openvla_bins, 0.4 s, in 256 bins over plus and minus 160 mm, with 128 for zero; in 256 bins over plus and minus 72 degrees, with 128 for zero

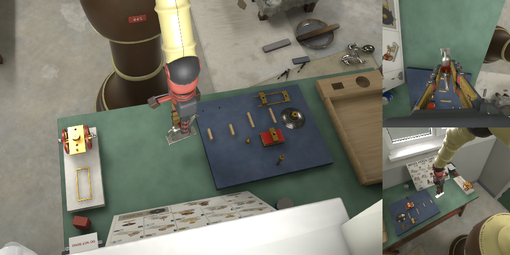R -28 -10 1127, -3 48 88, -39 -82 43, 24. Camera 1126, 4 -48 -88

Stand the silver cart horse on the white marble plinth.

52 161 106 126 155 178 24
